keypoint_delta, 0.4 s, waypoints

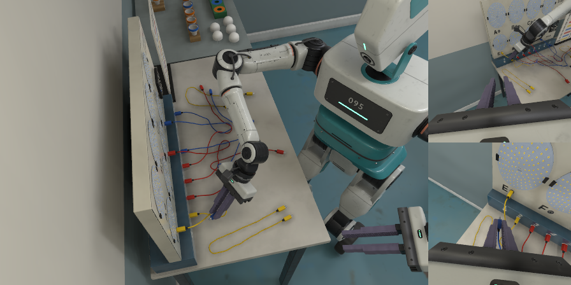R -68 946 407, -48 81 -33, -56 0 83, 12. L 266 780 251, -85 50 14, 16 0 99, 24. Base. Camera 1087, -6 81 59, 100 8 0

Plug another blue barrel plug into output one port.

R473571448467502558494502545 L500500500500500501500500501 B500500500
